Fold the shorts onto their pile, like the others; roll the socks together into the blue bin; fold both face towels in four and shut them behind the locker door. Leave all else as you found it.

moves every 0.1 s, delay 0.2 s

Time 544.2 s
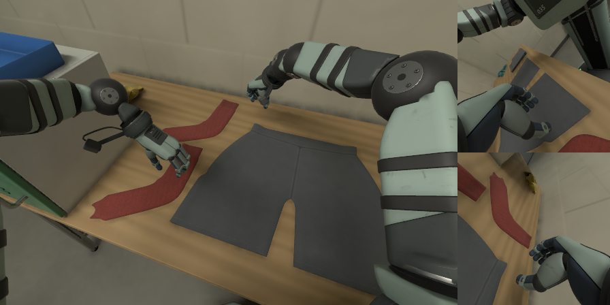C549 R521608394519597517434500575040t513513604i518566605m504566605r490567602e555541305 L460608324500600500405500532040t513487604i518435605m503434605r490434602e434531277 E488549

L500500498
hold
hold
hold
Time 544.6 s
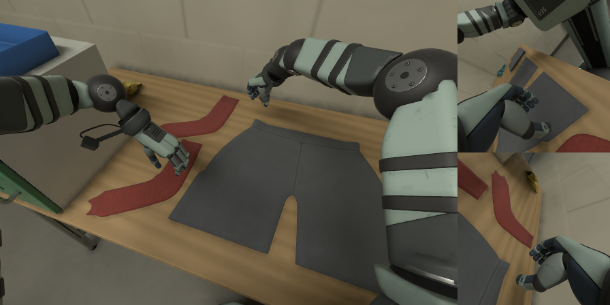C549 R521606394519597517434500575040t513513604i518566605m504566605r490567602e555540304 L460606324500600500405500532040t513487604i518435605m503434605r490434602e433531277 E488549

R500507501500499500500 L501507496
R501515504499497501500 L502515492
R503523507498496501500 L504523490
R504529508498495502500 L505529489
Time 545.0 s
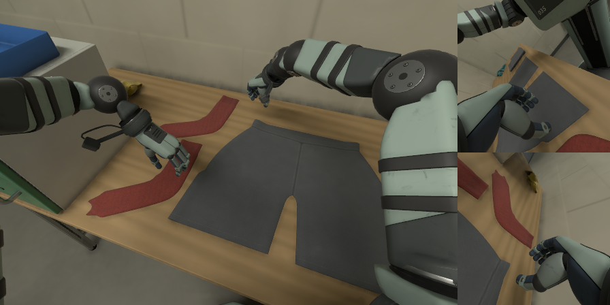C549 R521608395519597517434500575040t513513604i518566605m504566605r490567602e555541305 L460608324500600500405500532040t513487604i518435605m503434605r490434602e434531277 E488549

R504533509498494502500 L505533488
R504534508498494502500 L504534488
R502532506498493502500 L503532490
R501529503498494503500 L502529493
